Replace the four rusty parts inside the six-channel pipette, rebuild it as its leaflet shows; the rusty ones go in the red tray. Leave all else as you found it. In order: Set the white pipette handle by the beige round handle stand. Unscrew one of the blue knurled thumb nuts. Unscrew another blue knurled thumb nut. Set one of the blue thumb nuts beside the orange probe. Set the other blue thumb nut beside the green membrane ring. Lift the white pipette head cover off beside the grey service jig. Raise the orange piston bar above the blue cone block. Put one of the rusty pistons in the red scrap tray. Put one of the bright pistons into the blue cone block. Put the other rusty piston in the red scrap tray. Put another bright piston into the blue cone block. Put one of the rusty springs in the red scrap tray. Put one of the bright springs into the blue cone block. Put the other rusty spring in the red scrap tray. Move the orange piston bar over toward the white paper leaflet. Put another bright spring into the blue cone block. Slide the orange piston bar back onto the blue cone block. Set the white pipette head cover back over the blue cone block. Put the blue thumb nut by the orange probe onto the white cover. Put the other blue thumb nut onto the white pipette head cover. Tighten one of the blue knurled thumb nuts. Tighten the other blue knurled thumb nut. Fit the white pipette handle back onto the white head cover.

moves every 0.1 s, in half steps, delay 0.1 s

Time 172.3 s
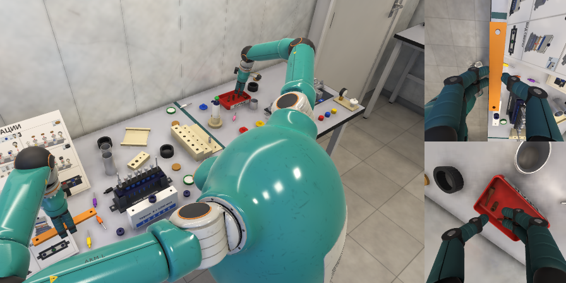C543 R544711580494595529476527407022t500480646i512519647m488520647e588623509 L413684366500600500441500580016t500517645i512484646m488484646e431625293

R470442432492498497500
R466442423492498497500
R464444420492498497500
R464446420490496498500
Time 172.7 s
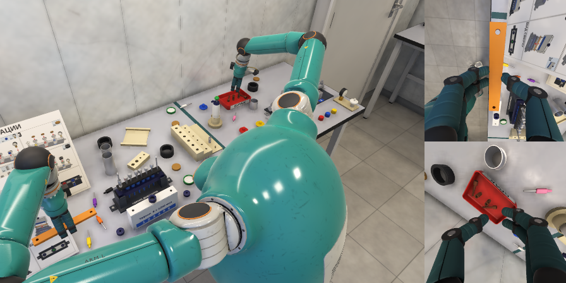C543 R535697561496597524478522405022t500480646i512519647m488520647e595617505 L413684366500600500441500580016t500517645i512484646m488484646e431625293

R464448420487496497500
R464450420487498497500
R462456416489498496500
R461464414488498499500
